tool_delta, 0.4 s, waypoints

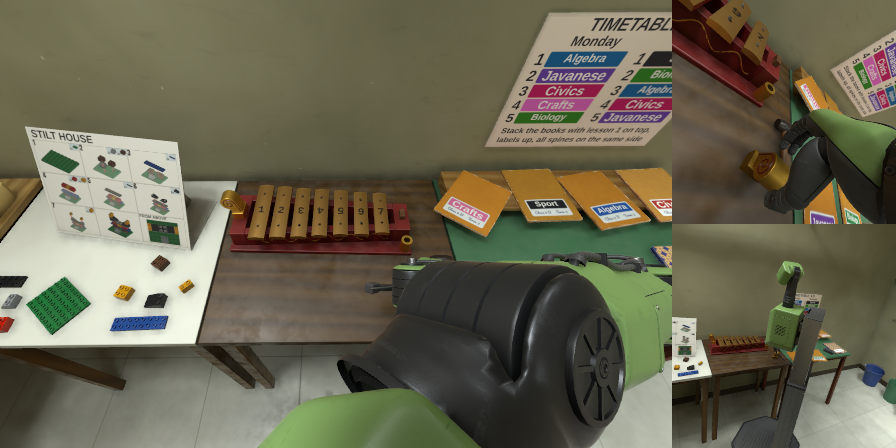R 210 657 301, 29 95 -12, 39 0 92, 60, tips 15 9 124, 23 84 125, 6 84 125, -10 40 66. Base. Head -46 53. Camera 739, 0 80 61, 100 0 0

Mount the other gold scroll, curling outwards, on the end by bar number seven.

R506499517500500500501t500500500i500500500m500500500r500500500 B500500500
